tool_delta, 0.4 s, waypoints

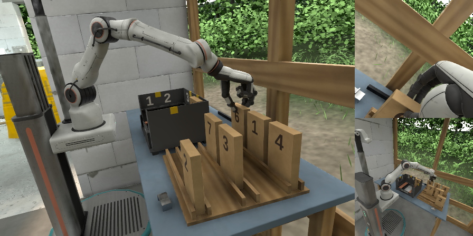R 232 274 874, 16 99 4, 96 -16 23, 24, tips 21 43 176, 33 88 178, 8 89 177, -14 58 85, -30 58 77. Base. Camera 475, -4 32 95, 99 11 0

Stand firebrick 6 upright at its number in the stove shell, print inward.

R502505476500500500485t505533488i498482494m500486494r499501496l500501495 B500500500
